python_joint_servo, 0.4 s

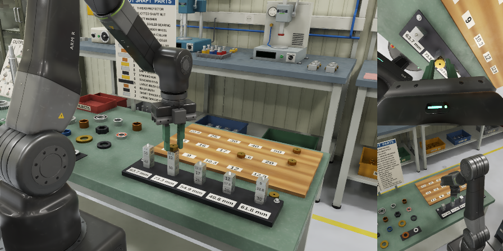R joints 3 25 108 0 47 -58, 418 -86 94, 0 0 -100, 82 -57 -1, 28. Torso joints 381. Base. Camera -263 -513 468, 81 45 -37, 50 -87 2
arm.servo_j([0.059, 0.432, 1.891, 0.004, 0.822, -1.020])
arm.gripper.move(0.028)
torso.move(0.381)
base.move(0.000, 0.000, 0.000)

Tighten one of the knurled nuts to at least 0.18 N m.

arm.servo_j([0.054, 0.430, 1.893, -0.005, 0.821, -0.814])
arm.gripper.move(0.000)
